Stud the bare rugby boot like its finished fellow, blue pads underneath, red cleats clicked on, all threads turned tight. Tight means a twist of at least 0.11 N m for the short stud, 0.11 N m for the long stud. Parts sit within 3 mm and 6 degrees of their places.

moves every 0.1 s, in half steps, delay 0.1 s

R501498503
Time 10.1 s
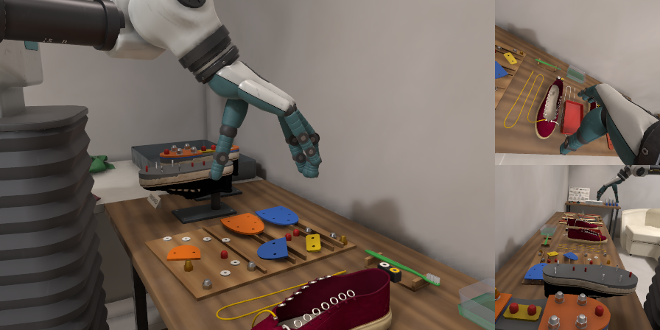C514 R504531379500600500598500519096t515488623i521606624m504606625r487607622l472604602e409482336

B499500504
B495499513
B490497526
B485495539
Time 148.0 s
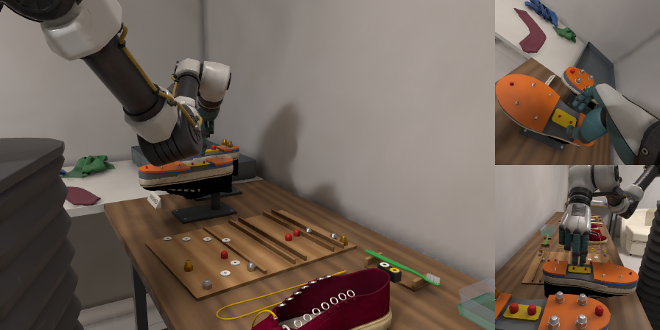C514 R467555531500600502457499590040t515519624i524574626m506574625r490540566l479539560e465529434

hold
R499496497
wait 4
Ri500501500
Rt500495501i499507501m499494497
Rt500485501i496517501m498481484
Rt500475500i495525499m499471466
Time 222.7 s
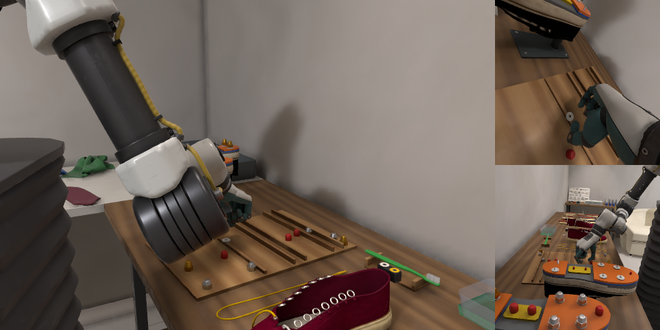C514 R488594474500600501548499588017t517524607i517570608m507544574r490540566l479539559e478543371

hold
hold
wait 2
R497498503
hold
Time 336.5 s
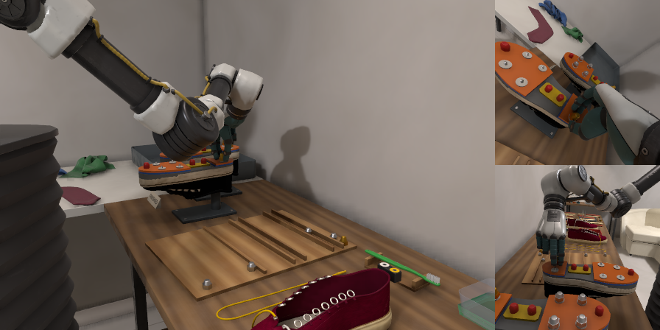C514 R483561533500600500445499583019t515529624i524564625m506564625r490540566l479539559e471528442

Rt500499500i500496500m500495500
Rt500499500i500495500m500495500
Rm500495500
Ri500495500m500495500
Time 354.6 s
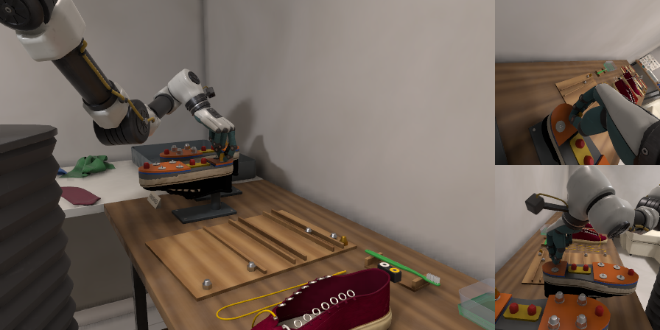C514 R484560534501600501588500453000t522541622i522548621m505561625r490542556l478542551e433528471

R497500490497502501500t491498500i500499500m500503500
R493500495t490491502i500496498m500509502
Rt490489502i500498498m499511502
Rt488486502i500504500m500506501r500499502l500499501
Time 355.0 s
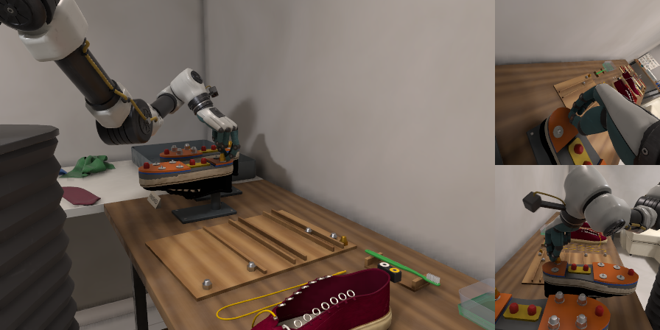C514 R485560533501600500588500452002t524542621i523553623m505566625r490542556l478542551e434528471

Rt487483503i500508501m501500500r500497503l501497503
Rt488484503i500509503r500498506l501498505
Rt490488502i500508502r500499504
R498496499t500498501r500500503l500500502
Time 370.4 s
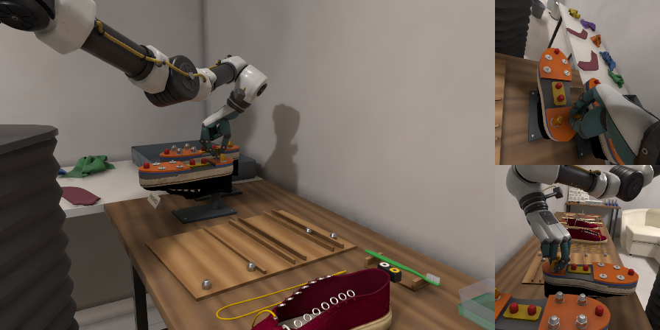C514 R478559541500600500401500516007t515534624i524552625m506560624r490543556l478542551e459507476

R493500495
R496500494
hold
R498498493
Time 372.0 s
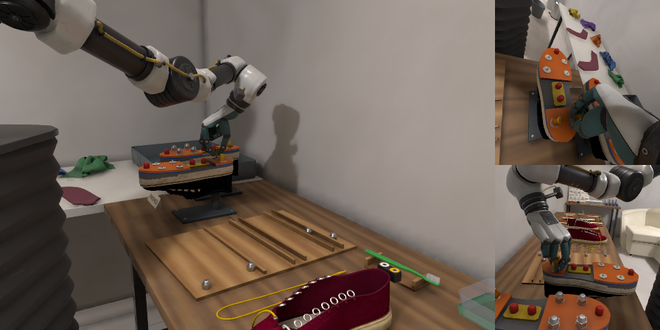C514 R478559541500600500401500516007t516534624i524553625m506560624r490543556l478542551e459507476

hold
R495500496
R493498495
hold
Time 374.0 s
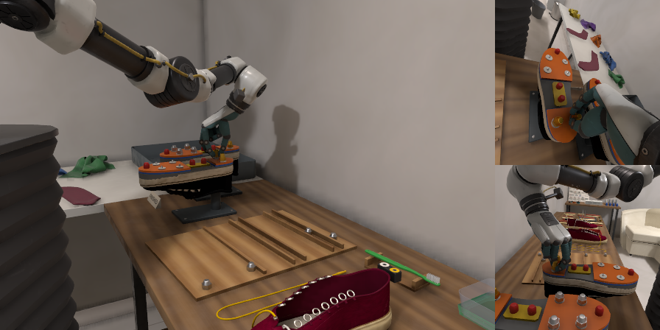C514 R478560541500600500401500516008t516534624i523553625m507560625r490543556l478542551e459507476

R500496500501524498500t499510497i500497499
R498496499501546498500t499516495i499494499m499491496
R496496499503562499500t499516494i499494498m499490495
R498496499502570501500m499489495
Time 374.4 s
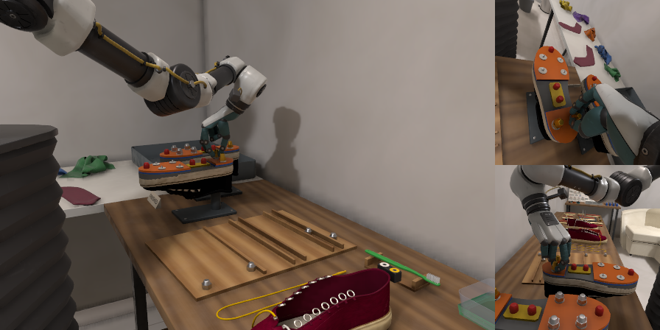C514 R478560541501600500406501535007t516535624i524553625m507560625r490543556l478542551e461517466

R496496501502578501500i498494498
R496494501502580501500t500515495m499488495
R496494501502570501500
R497494501502542501500t500514495i499496498m499489495
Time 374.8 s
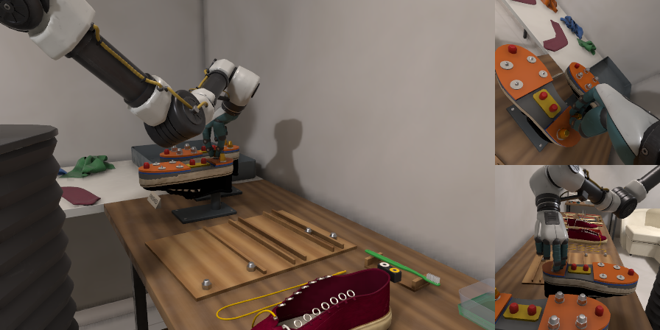C514 R477560541500600500437500577006t515535624i523552625m506560625r490543556l478542551e463528452

Rt499512496
Rt500513496
Rt500515495i499495498
Rt500514495i499496498m500490495
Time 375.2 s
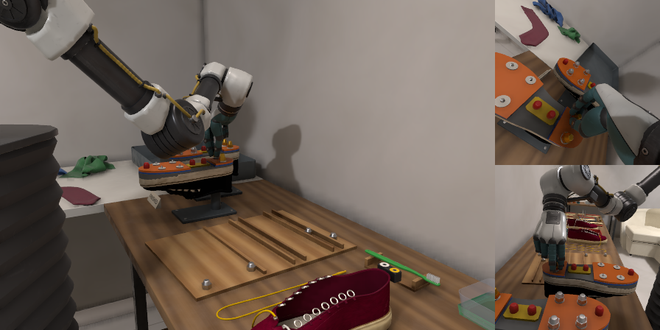C514 R477560541500600500447500585007t515535624i524552625m506560625r490543556l478542551e463529451

Rt500506498i500498499m500496498
Rt500499500i500501500m500501500
Rt500497500i500503500m500503500
Rt500495500i500505500m500505500
R499496497t499494500i500512500m500506500r500498503l500498502
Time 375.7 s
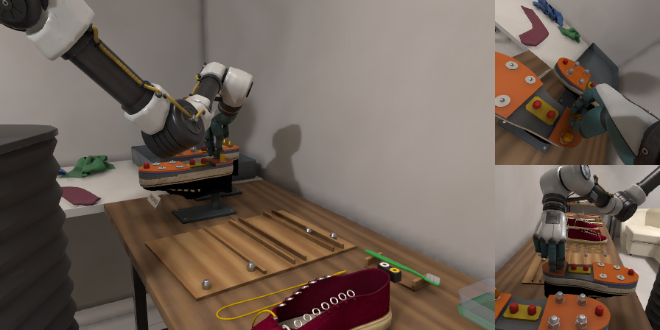C514 R478559542500600501446499584013t516532624i524555625m506563625r490543556l478542551e463529451

Rt499496500i500512500m500503500r500499504l500499502
R497498497498500499500t499499500i500508500m500500501r500498506l501498505
R496496499i500502500m500499500r500499503l500500504
R496496505m500499500r500500502l500499502
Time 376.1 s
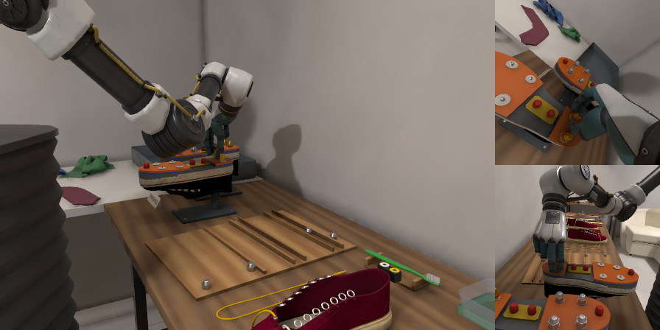C514 R478560541500600500446500584023t515528624i524566625m506566625r490541561l478540555e463529451

R493496512r500500502l500500502
R483496511
R471496504r500500502
R467496509r500500502l500500502
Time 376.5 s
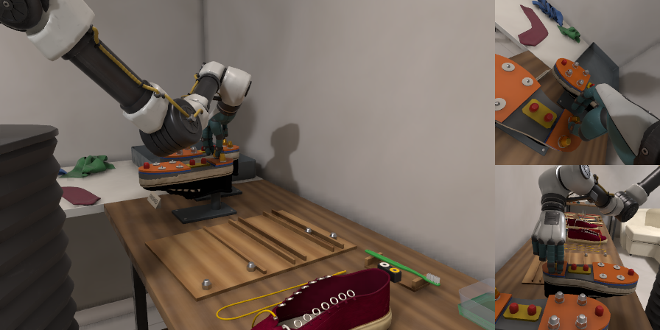C514 R476559543500600500447501584026t514525625i524566625m506565625r490541564l478540557e462528453

R469496521t501505500
R485494531t501506499l501500501
R503494533t499506499r500499501l501499501
R522496523
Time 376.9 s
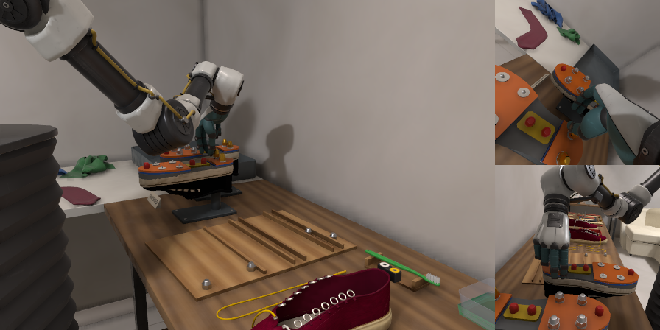C514 R472559548500600500447500584022t517528624i524566625m506565625r490541565l479539559e457528459

R531498509
R529498489t500499500
R522496474
R506498466t500497501
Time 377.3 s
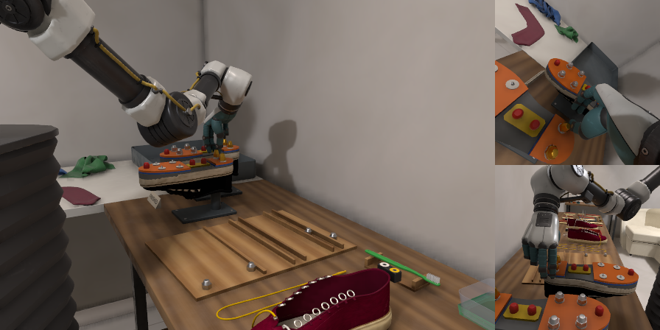C514 R478559549500600500446500584019t515532623i524566625m506565625r490540566l479539560e459525460

R490498462t501494501
R474500471t503493502
R462500482t506494502
R459500502t508497501
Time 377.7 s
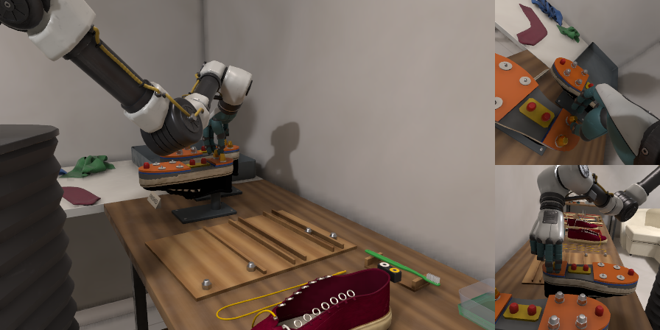C514 R477559544501600500446500584025t510526624i524566625m506565625r490540566l479539560e462528454

R467498522t507502500
R486496533t503503500
R504496531t499503499
R520496520t497503499
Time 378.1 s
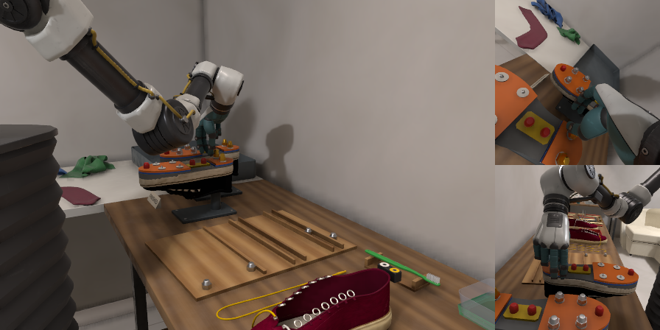C514 R472559549500600500446500584024t519527625i524566625m506565625r490540566l479539560e457528459

R530496506
R531496490t496500500
R524498475
R509500465t498496501
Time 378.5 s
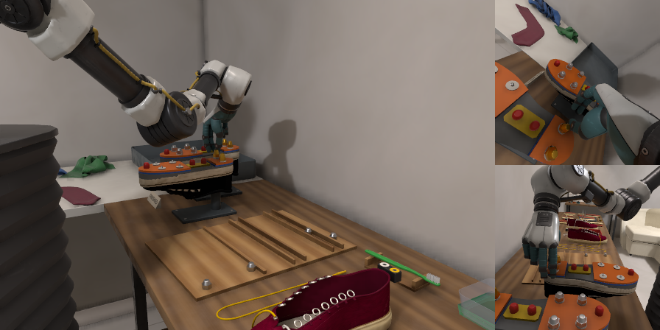C514 R478559548500600500446500584018t514533623i524566625m506565625r490540566l479539560e460525459

R490500462t500494502
R474500471t502492502
R464500483t505493502
R461500503t507496501
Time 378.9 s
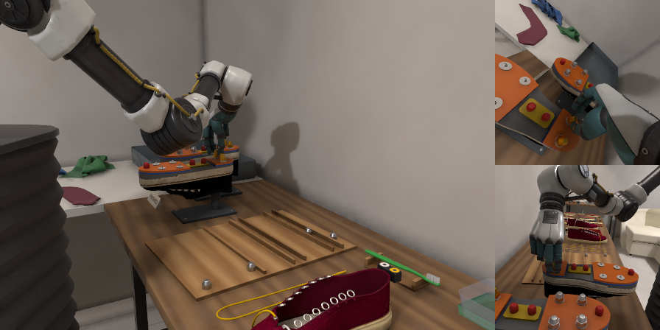C514 R477559544501600500447500584025t509526624i524566625m506565625r490540566l479539560e462528454

R465498519t508501500
R482496532t506505500
R500496534t502507499
R520498522t499505499
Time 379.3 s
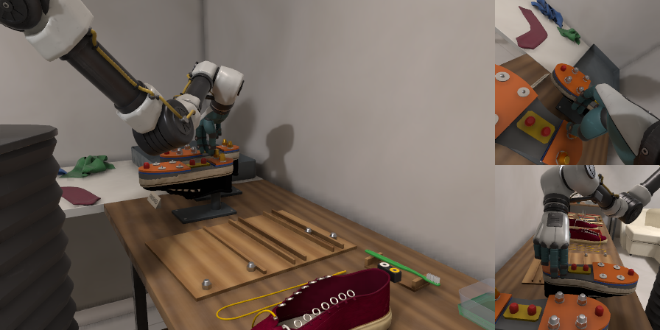C514 R472559549500600500446500584025t520525625i524566625m506565625r490540566l479539560e457528459

R531498507
R531498490t496501500
R524498475
R509500465t496495501
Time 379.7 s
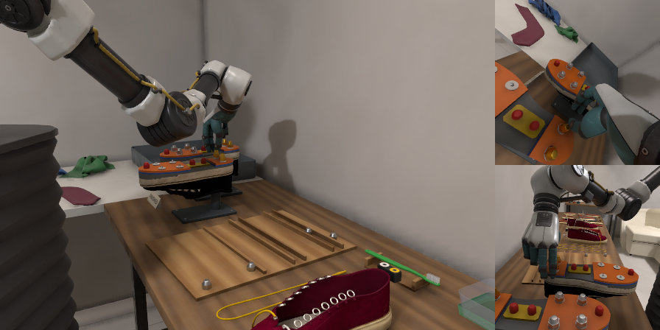C514 R478559549500600500446500584016t515535623i524566625m506565625r490540566l479539560e460525459

R491500461t498492501
R475500470t501491502
R462500482t505491502
R459498502t507495502
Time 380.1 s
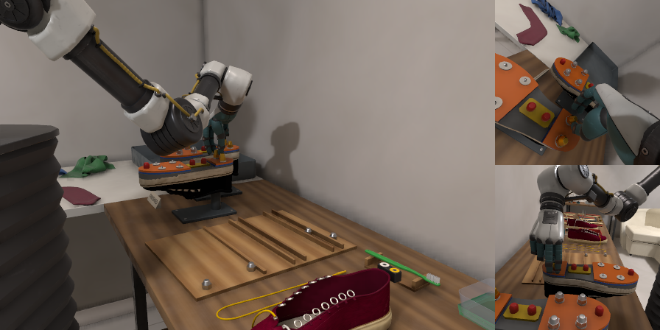C514 R477559544501600500447500585024t509526624i524566625m506565625r490540566l479539560e462528454

R465498519t508500501
R485498531t506504500
R503498533t502505499
R520496522t499505499
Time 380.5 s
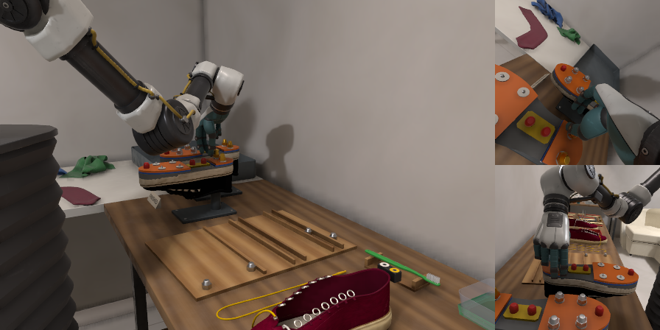C514 R472559548500600499446501584027t521524625i524566625m506565625r490540566l479539560e457528459

R531496509
R531498490t495503499
R524500475t495499500
R509500465t496496500
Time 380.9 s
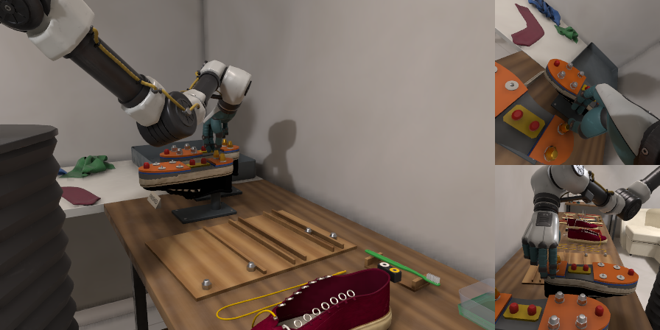C514 R478559549500600500446500584016t516535623i524566625m506565625r490540566l479539560e460525459

R491500461t497492502
R473500469t500491502
R460500481t505490503
R457498501t509494502
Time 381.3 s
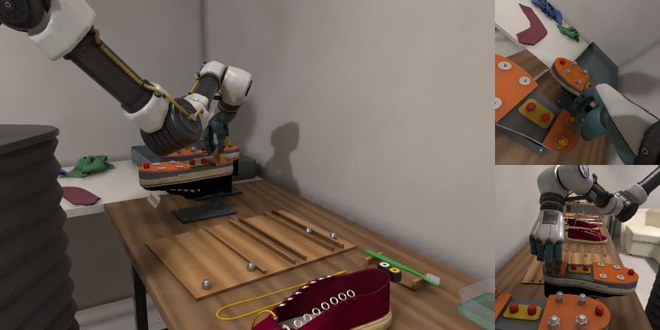C514 R476559543501600500446500584027t507524624i524566625m506565625r490540566l479539560e461529453

R463498521t510500501
R481498534t507504500
R502496535t502505499
R522496523t499505499
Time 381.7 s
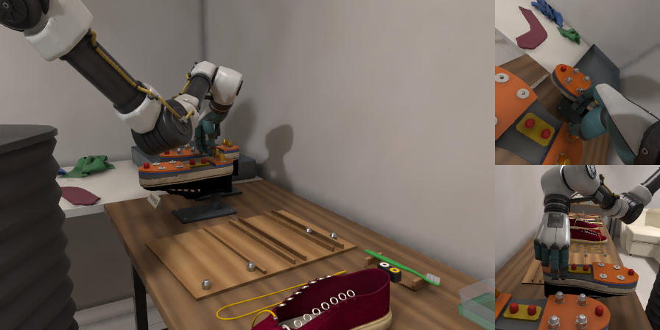C514 R472559549500600500446500584026t518525625i524566625m506565625r490540566l479539560e456528459

R533496508t498503499
R532496488t498502500
R522496474
R507500464
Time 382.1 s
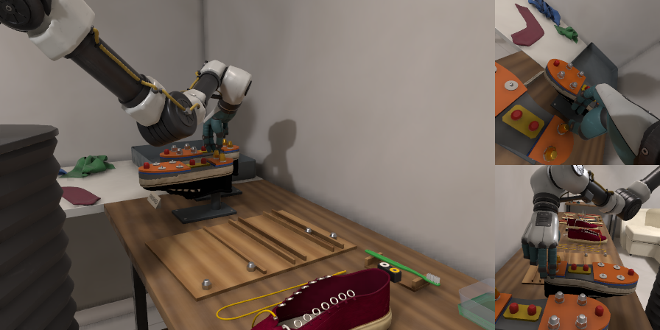C514 R478559549500600500446500584018t515533623i524566625m506565625r490540566l479539560e460525459

R491500461t500495501
R473500469t502493501
R460500481t506492502
R457498501t510496501
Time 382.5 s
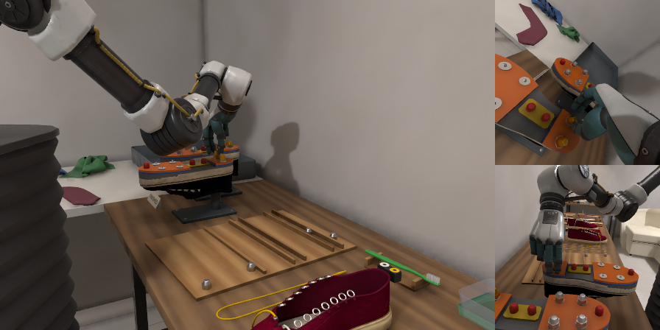C514 R476559543501600500446500584027t509524624i524566625m506565625r490540566l479539560e461529453

R463498521t510502500
R483498534t504503500
R504496536t499503500
R522496523t497503500
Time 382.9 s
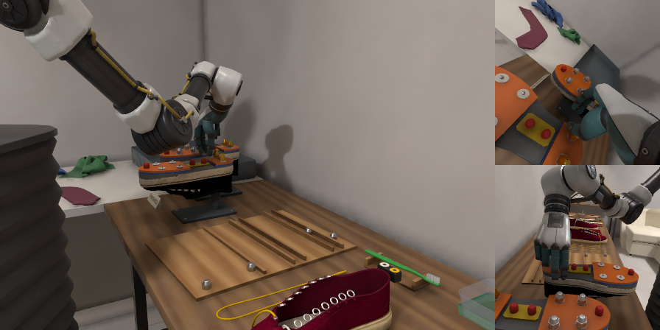C514 R472559549500600500446500584025t518526625i524566625m506565625r490540566l479539560e456528459

R531496507
R532496488
R524496475
R507500464
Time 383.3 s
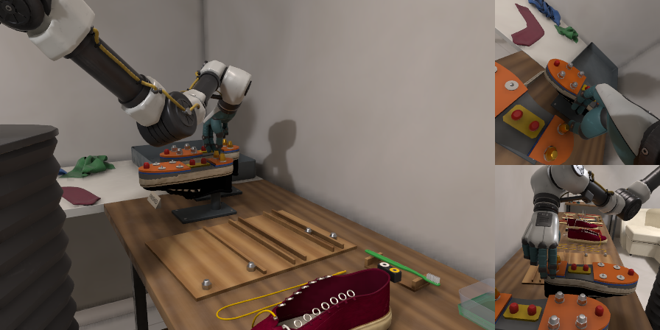C514 R477559549500600500446500584021t515530624i524566625m506565625r490540566l479539560e458525461

R490500462
R486500469t503495501
R487500483t507494501
Rt508496501
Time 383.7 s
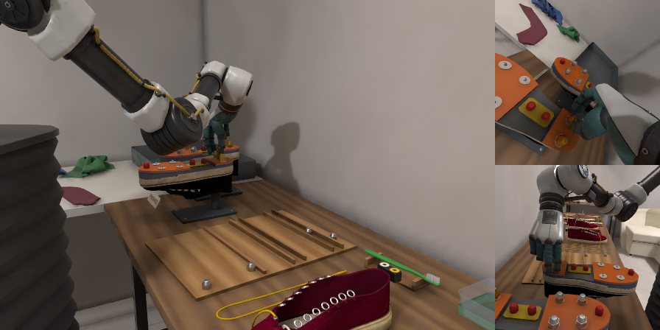C514 R478559543501600500446500584024t513527624i524566625m506565625r490540566l479539560e462528453

Rt506499500
hold
Rt502502500
Rt500503500
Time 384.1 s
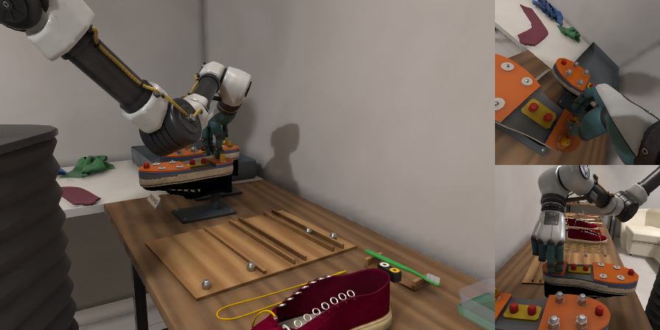C514 R477560543500600500446500584025t518525625i524566625m506565625r490540566l479539560e462528453

R498496499
Rt499504499
Rt498504499
hold
Rt497504499
Rt497505499
R491496501
R478496501t497506499
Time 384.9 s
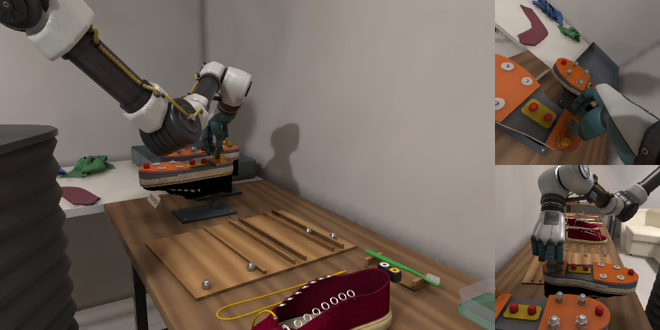C514 R477560543500600500446500584025t516526625i524566625m506565625r490540566l479539560e461528453

R466496505
R464496517t499508499
R475496529t499509499
R496496535
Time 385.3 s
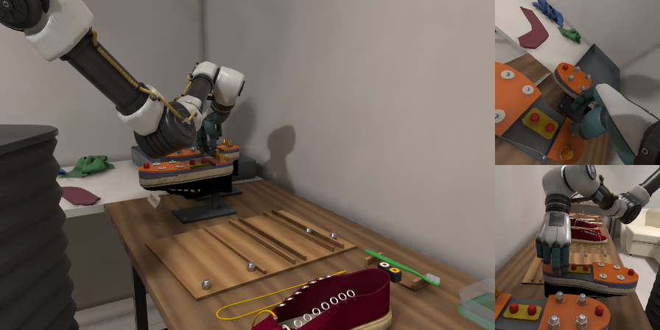C514 R471559546500600500446500584019t514531624i524566625m506565625r490540566l479539560e457529456

R515496529t501499500
R529496515t501496500
R532496499
R528496480t501497500
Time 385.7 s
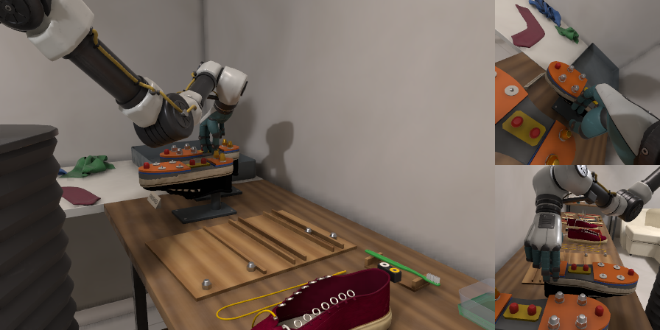C514 R476559551500600499446500584021t514530624i524566625m506565625r490540566l479539560e458525461

R515496469
R498498463
R480500467
R466500477t504496502
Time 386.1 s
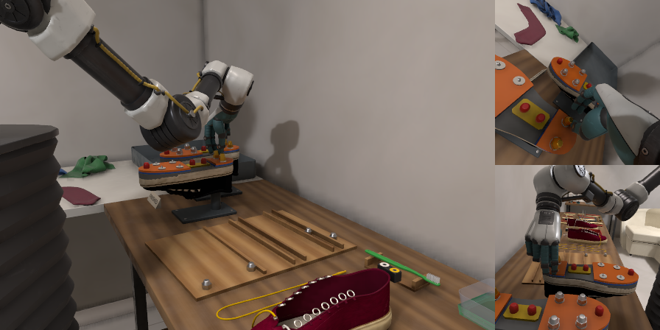C514 R478559545501600500446500584020t509530623i524566625m506565625r490540566l479539560e461528455

R458498491t508497502
R459498513t510501501
R471498528t508506500
R491498537t502504499
